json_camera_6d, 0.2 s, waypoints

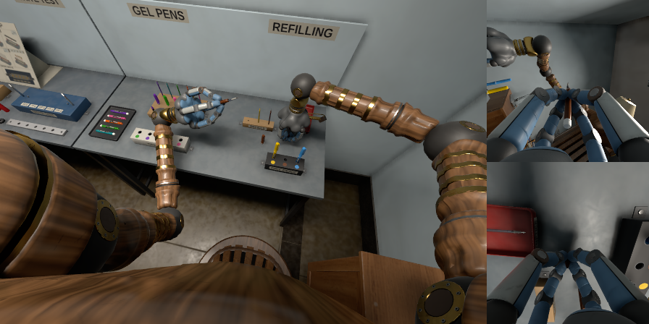R 206 -117 904, 2 48 87, -84 48 -24, 5, tips 0 -13 179, 12 -1 179, 0 11 178, -12 0 178. L -85 -195 657, 87 -6 -50, -22 -94 -26, 6, tips 0 13 178, 13 0 179, 0 -13 179, -14 0 178. Camera 772, 0 -48 -88
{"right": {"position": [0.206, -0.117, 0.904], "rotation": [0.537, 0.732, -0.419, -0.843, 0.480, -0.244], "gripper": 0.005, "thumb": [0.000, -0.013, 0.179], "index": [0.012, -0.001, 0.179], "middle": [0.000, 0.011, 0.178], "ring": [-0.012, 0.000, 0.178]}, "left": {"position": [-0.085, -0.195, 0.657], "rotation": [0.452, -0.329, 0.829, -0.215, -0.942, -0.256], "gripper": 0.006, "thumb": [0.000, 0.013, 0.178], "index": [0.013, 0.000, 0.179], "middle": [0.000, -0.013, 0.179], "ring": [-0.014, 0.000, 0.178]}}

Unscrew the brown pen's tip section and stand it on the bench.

{"right": {"position": [0.206, -0.117, 0.904], "rotation": [0.539, 0.734, -0.413, -0.842, 0.478, -0.250], "gripper": 0.000, "thumb": [0.000, -0.006, 0.175], "index": [0.001, -0.002, 0.173], "middle": [0.002, 0.001, 0.172], "ring": [-0.003, 0.001, 0.172]}, "left": {"position": [-0.085, -0.196, 0.657], "rotation": [0.449, -0.337, 0.827, -0.221, -0.939, -0.262], "gripper": 0.000, "thumb": [-0.001, 0.005, 0.174], "index": [0.003, 0.000, 0.173], "middle": [-0.001, -0.002, 0.174], "ring": [-0.003, 0.001, 0.172]}}
